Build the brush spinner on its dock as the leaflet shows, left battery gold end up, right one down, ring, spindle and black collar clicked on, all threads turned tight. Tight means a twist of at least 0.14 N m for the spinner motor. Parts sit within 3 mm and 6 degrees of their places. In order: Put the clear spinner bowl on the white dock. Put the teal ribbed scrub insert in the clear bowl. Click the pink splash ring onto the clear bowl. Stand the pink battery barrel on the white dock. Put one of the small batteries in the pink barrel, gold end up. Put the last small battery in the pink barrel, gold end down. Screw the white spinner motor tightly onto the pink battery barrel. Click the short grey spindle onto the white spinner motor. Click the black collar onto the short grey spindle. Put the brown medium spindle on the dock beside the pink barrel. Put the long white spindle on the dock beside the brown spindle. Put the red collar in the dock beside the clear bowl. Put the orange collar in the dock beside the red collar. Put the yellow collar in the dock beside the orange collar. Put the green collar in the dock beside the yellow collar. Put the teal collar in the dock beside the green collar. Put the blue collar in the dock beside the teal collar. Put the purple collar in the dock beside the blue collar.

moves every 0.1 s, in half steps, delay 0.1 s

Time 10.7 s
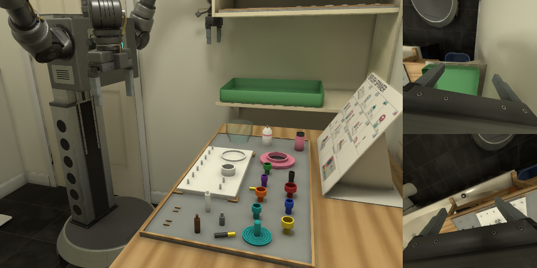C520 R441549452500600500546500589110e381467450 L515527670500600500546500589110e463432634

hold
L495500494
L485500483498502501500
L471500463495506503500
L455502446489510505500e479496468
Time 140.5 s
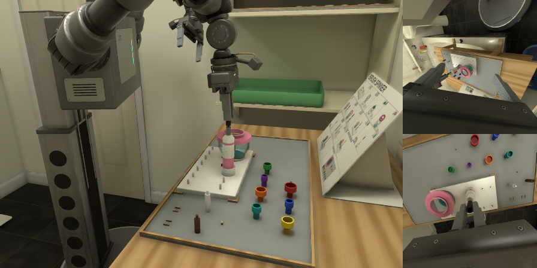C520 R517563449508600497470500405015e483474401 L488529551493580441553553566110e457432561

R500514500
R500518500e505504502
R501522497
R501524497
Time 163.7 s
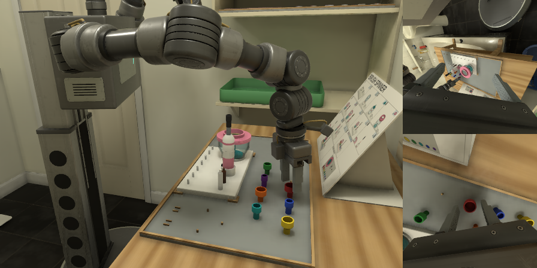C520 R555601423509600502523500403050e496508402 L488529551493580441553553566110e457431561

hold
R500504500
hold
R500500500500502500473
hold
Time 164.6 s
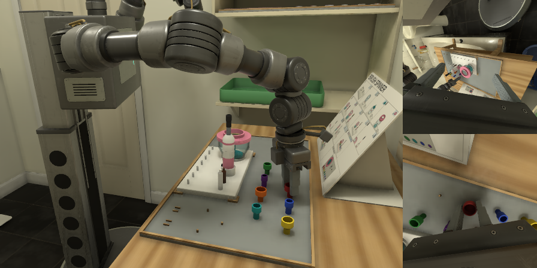C520 R555603423509600501522500402029e496509402 L488529551493580441553553566110e457431561

R500500500500500500493
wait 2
R500486500
R500470500
R499442503
R495420507
R485404523
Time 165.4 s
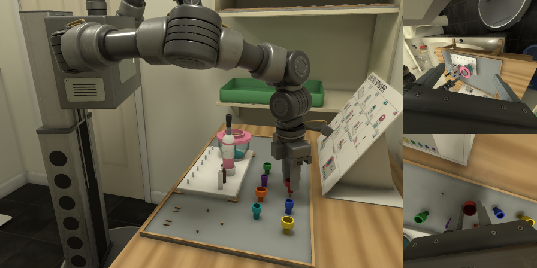C520 R555596423509600502521500402029e495504401 L488529551493580441553553566110e457431561

R472404543
R453420571e487444500
R438438591e489438510
R428456607501498502500e496444520
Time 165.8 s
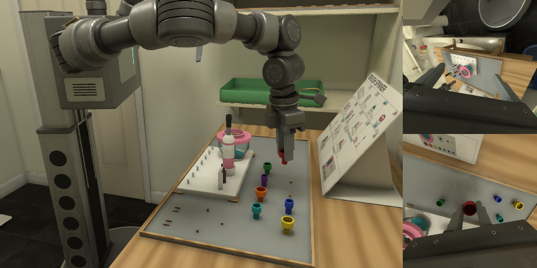C520 R548579433509600501522499402029e492492401 L488529551493580441553553566110e458431561

R425468614e505456529
R423478619e512456541
R422488617e519462551
R422498617e526474561
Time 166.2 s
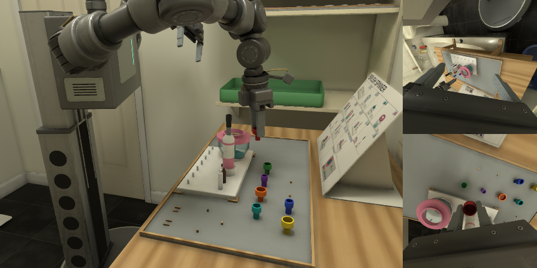C520 R534572454509600501522499403029e494483408 L488529551493580441553553566110e457431561

R421506620
R422514617
R425522614
R433532603
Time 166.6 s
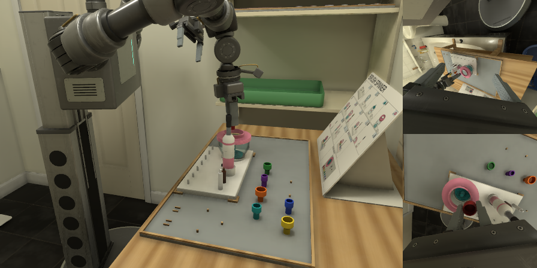C520 R519574477509600501522499403029e501482423 L488529551493580441553553566110e457431561

R441546588
R459556561e530532570
R474560538
R488552517
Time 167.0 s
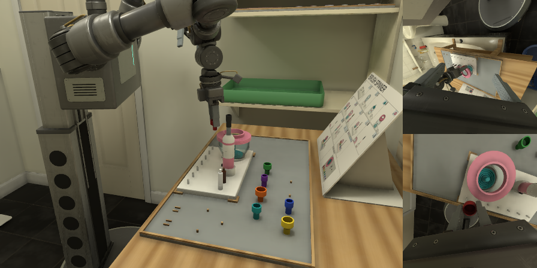C520 R508583493509600502522500403029e507488438 L488529551493580441553553566110e457431561

R496540504
R500526500
R500516500
R500508500
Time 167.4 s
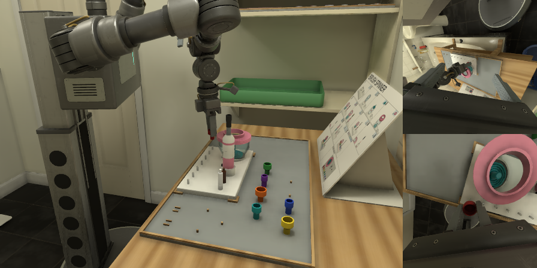C520 R507590494509600502522500403029e509493439 L488529551493580441553553566110e457431561

hold
hold
hold
hold
R500506500
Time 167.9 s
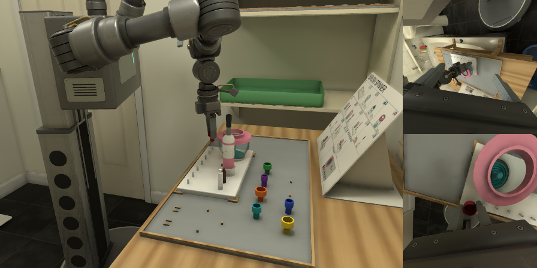C520 R507591494509600502522500403029e509494439 L488529551493580441553553566110e457431561

R500516500
R500520500
R500518500
R500516500
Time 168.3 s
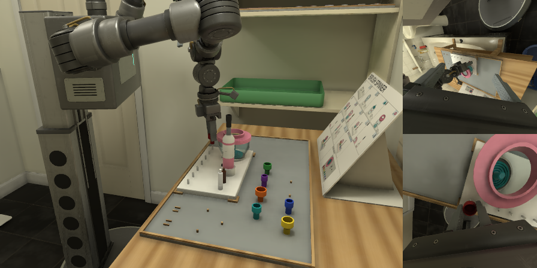C520 R507594494509600502522500403029e510496440 L488529551493580441553553566110e457431561

R500516500
hold
hold
hold
